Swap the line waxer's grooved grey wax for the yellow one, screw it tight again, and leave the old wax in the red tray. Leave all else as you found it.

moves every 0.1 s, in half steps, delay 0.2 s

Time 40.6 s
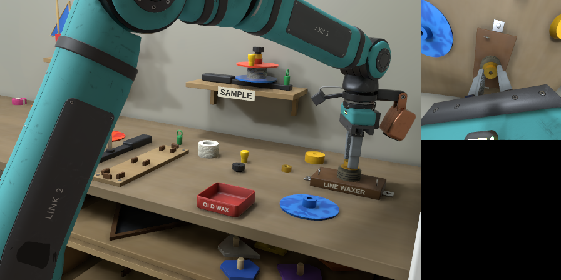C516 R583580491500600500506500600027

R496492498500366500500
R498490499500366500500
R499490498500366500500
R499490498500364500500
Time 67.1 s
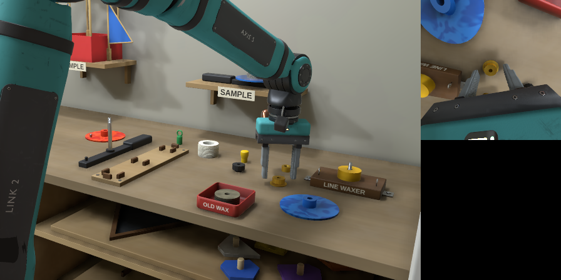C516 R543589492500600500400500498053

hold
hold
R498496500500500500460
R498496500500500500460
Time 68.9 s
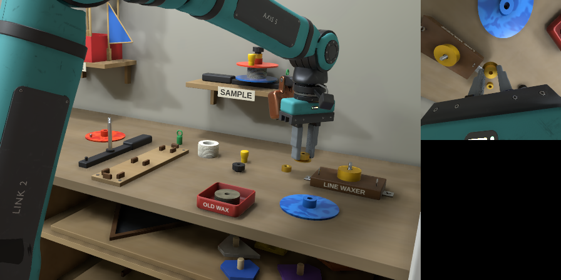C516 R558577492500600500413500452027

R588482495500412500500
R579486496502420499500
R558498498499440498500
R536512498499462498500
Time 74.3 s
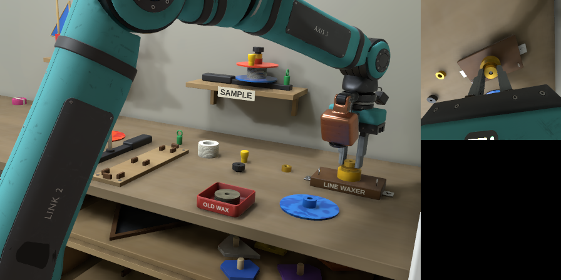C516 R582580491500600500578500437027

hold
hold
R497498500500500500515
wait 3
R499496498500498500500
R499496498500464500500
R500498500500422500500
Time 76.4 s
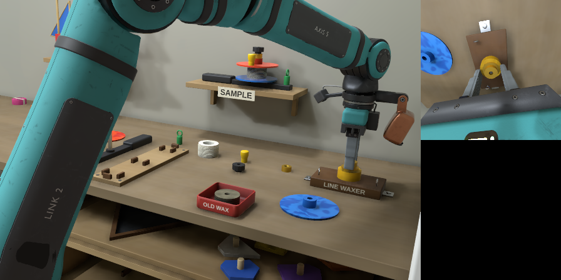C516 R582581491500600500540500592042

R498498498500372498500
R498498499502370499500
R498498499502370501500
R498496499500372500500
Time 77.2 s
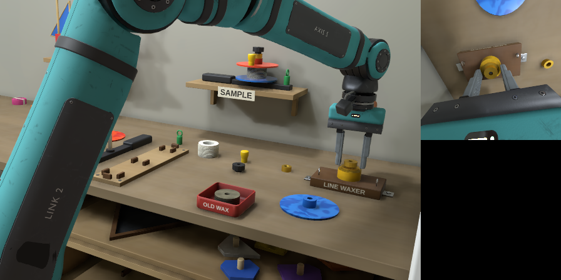C516 R582581491500600500408500540042

R500498500500370500500
R498498499500370500500
R498498499500372500500
R498496499500374500500
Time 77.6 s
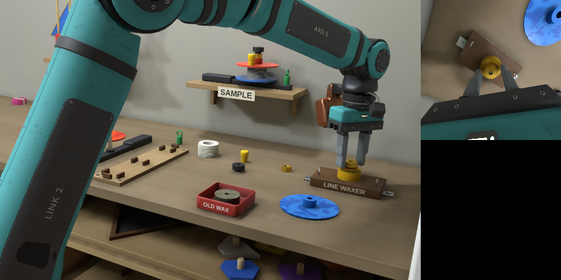C516 R582581491500600500411500455042

R499496498500406500500
hold
R497498499500484500500
hold
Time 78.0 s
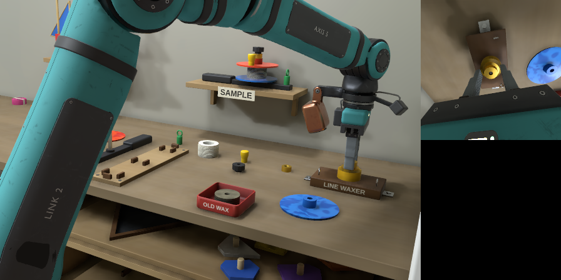C516 R582581491500600500459500409042

hold
R498496501500500500460
hold
hold
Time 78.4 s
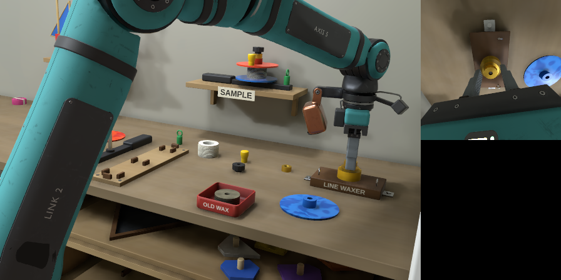C516 R582581491500600500471500404042

hold
R498498499500504500500
R499498498500536500500
R499498498500578500500
R499498498500610500500
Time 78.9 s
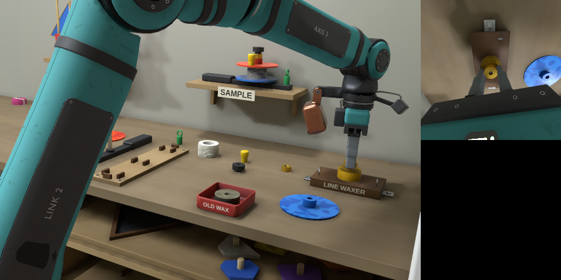C516 R582581491500600500471500404027

R499498498500624500500
R499498498500628500500
R498498499500630500500
R498498499500630500500
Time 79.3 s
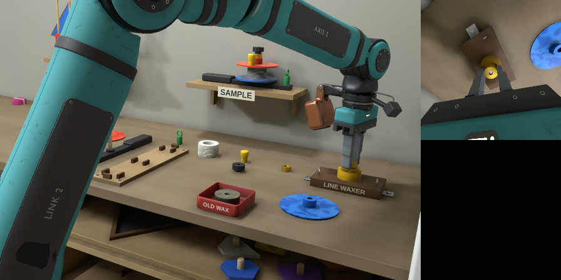C516 R582581491500600500432500427026

R498498499500628500500
R498498500500628500500
R498498498500628500500
R498498499500630500500
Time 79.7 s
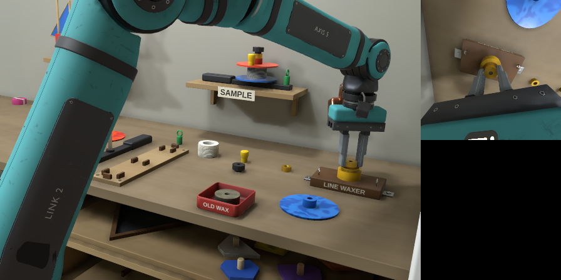C516 R582581491500600500400500507026

R497498499500630500500
R499498498500630500500
R498498499500628500500
R498498499500628500500
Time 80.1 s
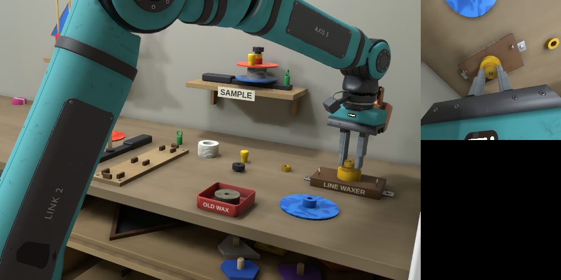C516 R582581491500600500434500576026

R498498499500628500500
R498498500500628500500
R498498500500630500500
R498498499498630501500
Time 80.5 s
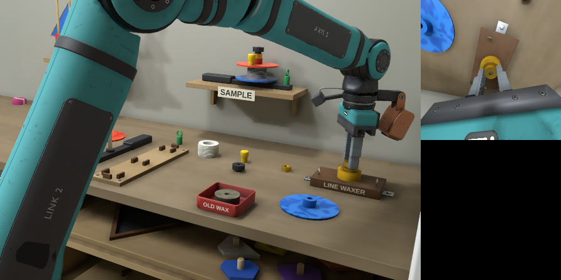C516 R582581491500600501507499600025

R497498499498630501500
R499498498500628500500
R498498499500628500500
R498498499499628502500
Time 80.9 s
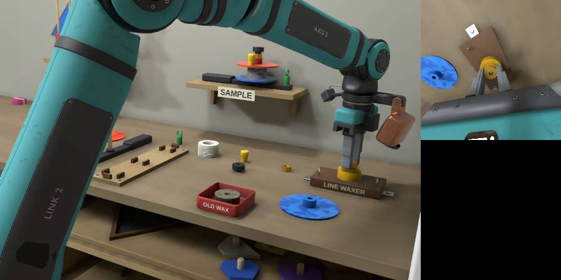C516 R582581491500600500576500566025

R498498499499628502500
R498498500500630502500
R498498500500626502500
R498498499501594502500
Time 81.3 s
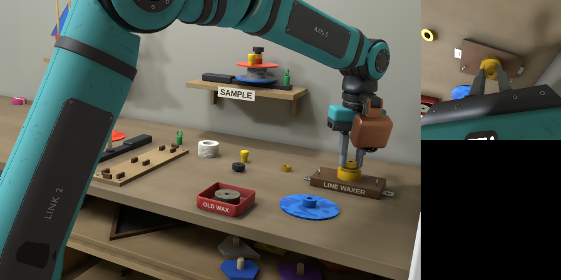C516 R582581491500600500600500493025

R497498499501552502500
hold
hold
hold
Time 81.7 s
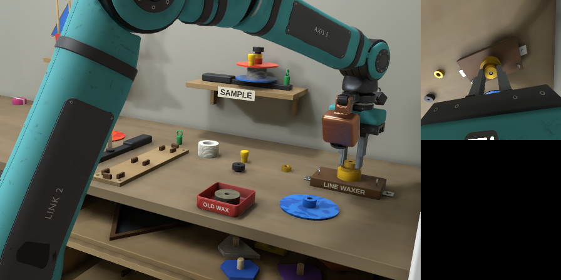C516 R582581491500600500579500438025

R497498500500500500516
hold
hold
hold
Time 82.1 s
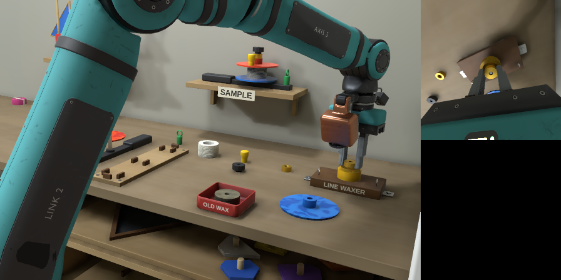C516 R582581491500600500577500437036

R499498498501496502500
R499498498500464500500
R499498498500422500500
R497496500500388500500
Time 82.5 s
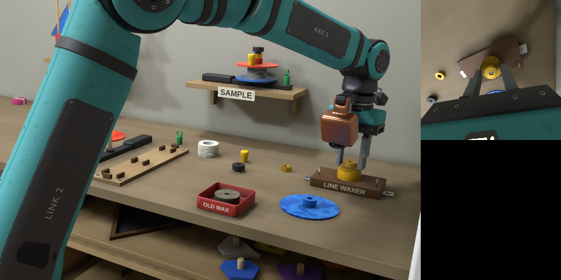C516 R582581491500600500578500438041

R497496499500376500500
R498496501502372499500
R500498500502372500500
R498498500500370500500
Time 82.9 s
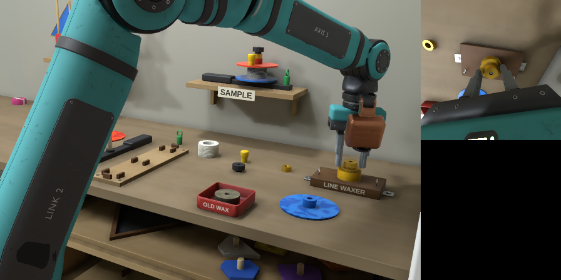C516 R582581491500600500599500488041

R499498498501370498500
R498496499501372498500
R498496499501372498500
R499496498500372500500
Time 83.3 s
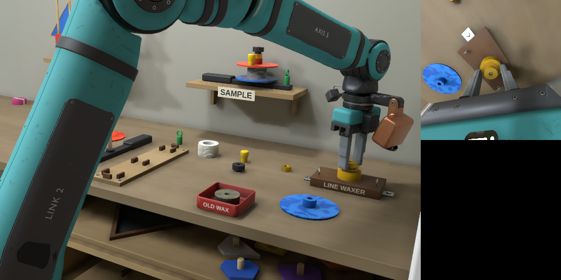C516 R582581491500600500572500570041

R497498499500370500500
R497498499500372500500
R498498500500372500500
R498498500500372498500
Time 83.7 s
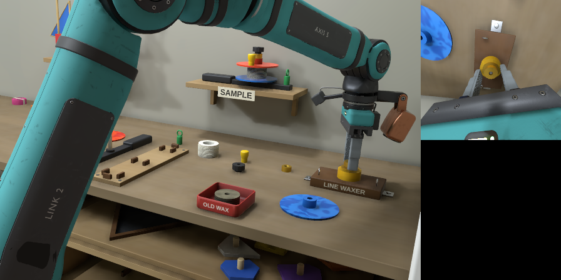C516 R582581491500600500502500600041

R498498499502370499500
R498496499502370501500
R498496499500372500500
R500496500500372500500
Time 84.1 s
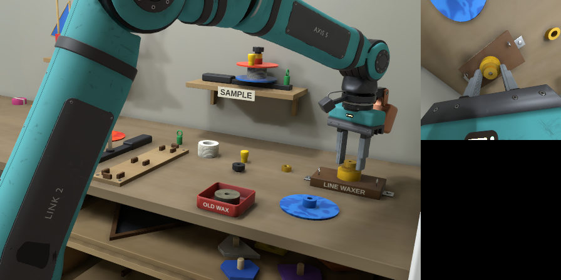C516 R582581491500600500431500572041

R499498498500372500500
R499498498500372500500
R498498498500372500500
R498496500500370500500
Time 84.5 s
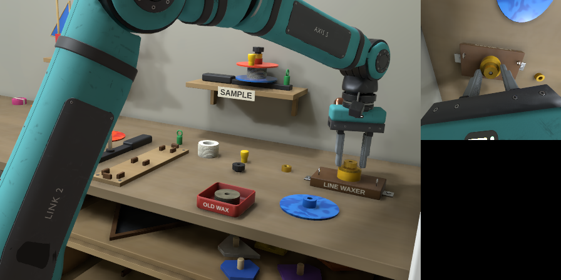C516 R582581491500600500400500502041

R498496499500370500500
R498498499500372500500
R498498499500372500500
R499498498500372500500
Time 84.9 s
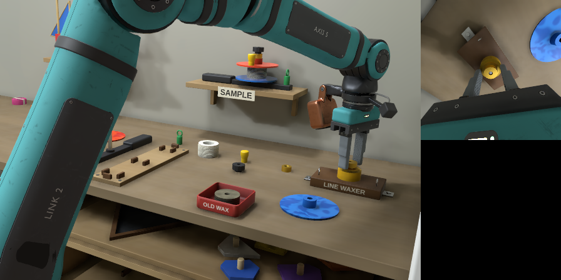C516 R582581491500600500428500431041

R498496501500374500500
R498496501500406500500
R498498500500448500500
hold
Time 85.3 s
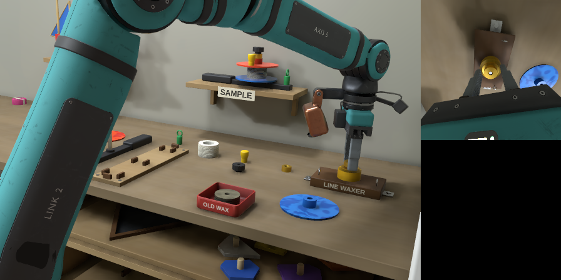C516 R582581491500600500496500400041

hold
hold
R498496500500502500460
hold
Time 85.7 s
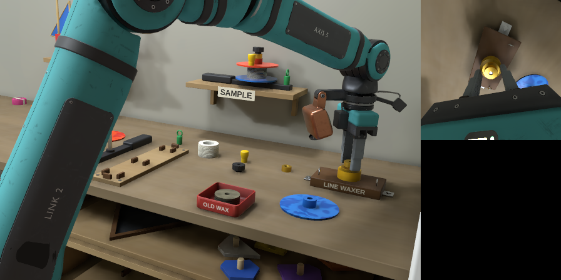C516 R582581491500600500511500401041

hold
hold
R498496500500502500500
R498496500500534500500
R498496500500578500500
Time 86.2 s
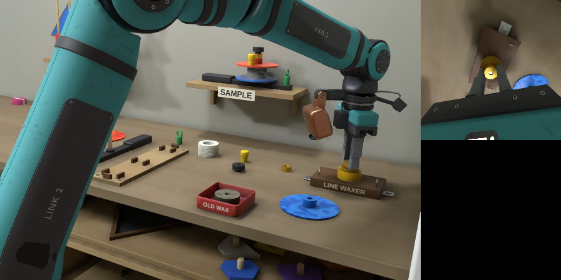C516 R582581491500600500510500401025

R498496500500612500500
R498496498500626500500
R498496499500628500500
R499496498500628500500
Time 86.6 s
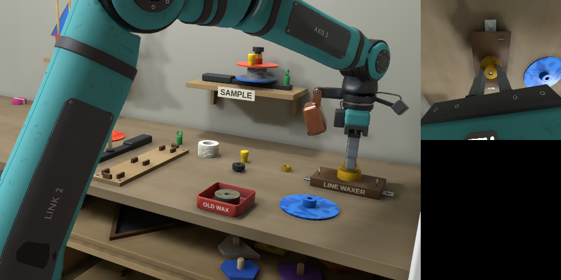C516 R582581491500600500473500404025

R499496498500628500500
R498496499500628500500
R498496499500630500500
R498496499500630500500
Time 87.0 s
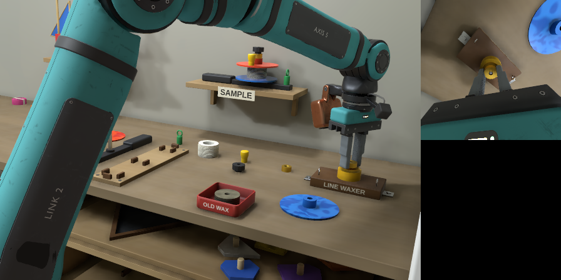C516 R582581491500600500409500459025

R498496500500628500500
R498496498500628500500
R498496499500628500500
R497496499500630500500
